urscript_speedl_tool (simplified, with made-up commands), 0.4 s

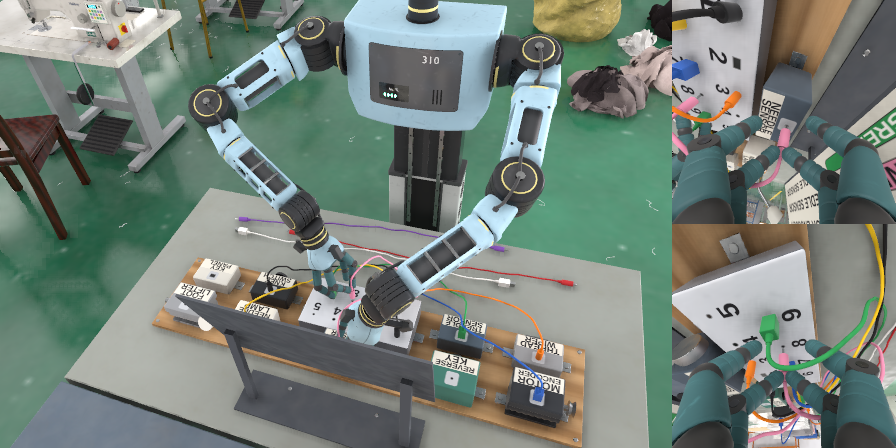R -53 974 779, 37 90 -22, 57 -3 82, 44, tips 18 -30 131, 19 30 132, -19 9 129, -19 -8 129. L -42 949 615, -37 91 18, -8 17 -98, 44, tips 19 30 131, 19 -30 131, -19 -12 131, -19 5 128. Base. Camera 1085, -5 70 71, 100 7 0

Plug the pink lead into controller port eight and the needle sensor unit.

right: speedl(in_tool([0.009, 0.000, 0.017, 0.00, 0.00, 0.00]), a=5)
right: rq_move(155)
right: set_thumb([0.000, 0.000, 0.000])
right: set_index([0.000, 0.000, 0.000])
right: set_middle([0.000, 0.000, 0.000])
right: set_ring([0.000, 0.000, 0.000])
left: speedl(in_tool([0.000, 0.000, 0.000, 0.00, 0.00, 0.00]), a=5)
left: rq_move(155)
left: set_thumb([0.000, 0.000, 0.000])
left: set_index([0.000, 0.000, 0.000])
left: set_middle([0.000, 0.000, 0.000])
left: set_ring([0.000, 0.000, 0.000])
set_base([0.000, 0.000, 0.000])
